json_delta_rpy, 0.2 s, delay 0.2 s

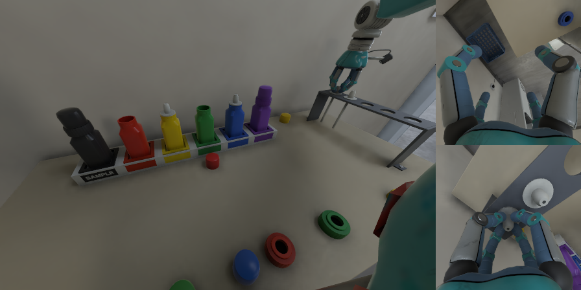R 343 -771 160, 1 -2 -100, 27 96 -1, 15, tips 0 -14 123, 14 0 123, 0 14 123, -14 0 124. L 349 327 326, -1 1 -100, 0 -100 -1, 100, tips 0 57 123, 57 0 123, 0 -57 123, -57 0 123. Base. Head -36 38. Camera 146 -51 335, 64 -46 -62, -59 -81 0

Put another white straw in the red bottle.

{"right": {"grip": 0.00, "index": {"index_x": 0.5, "index_y": 0.0, "index_z": 1.5}, "middle": {"middle_x": 0.0, "middle_y": 0.9, "middle_z": 1.2}}, "left": {"grip": 0.80}}
